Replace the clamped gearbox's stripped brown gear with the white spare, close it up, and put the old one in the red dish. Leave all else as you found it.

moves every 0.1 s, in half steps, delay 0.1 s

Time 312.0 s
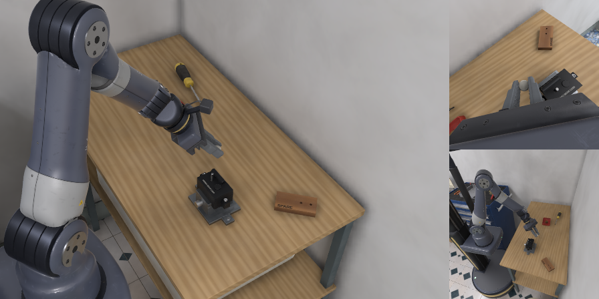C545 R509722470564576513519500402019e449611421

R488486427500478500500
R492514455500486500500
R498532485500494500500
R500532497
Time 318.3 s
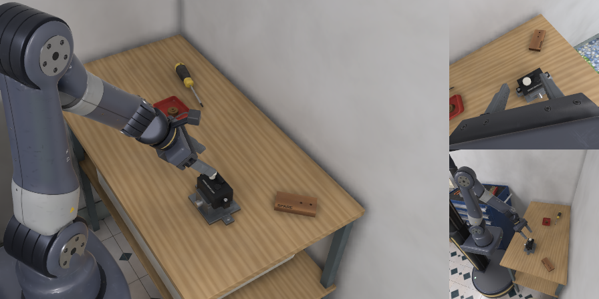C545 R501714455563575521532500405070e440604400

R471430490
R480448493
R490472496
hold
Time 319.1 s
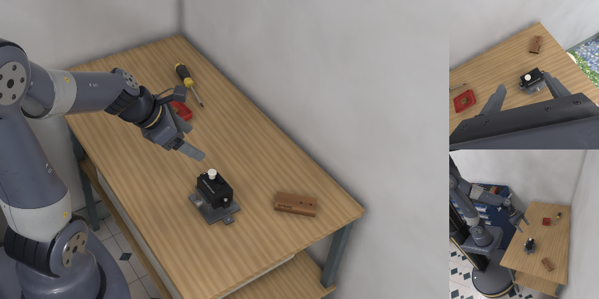C545 R495700454562575521532500405080e430603382

hold
hold
hold
hold
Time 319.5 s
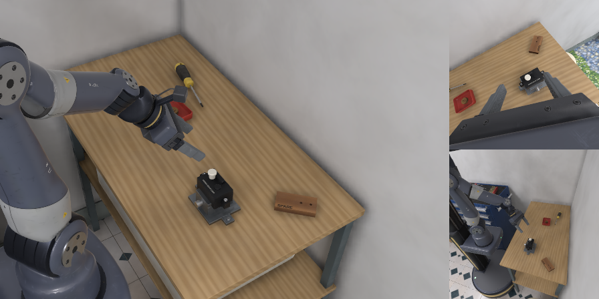C545 R495700453562575521532500405080e430603382

hold
hold
hold
hold
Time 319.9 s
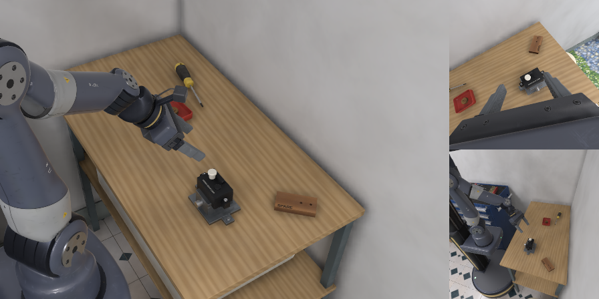C545 R495700453562575521532500405080e430603382

done
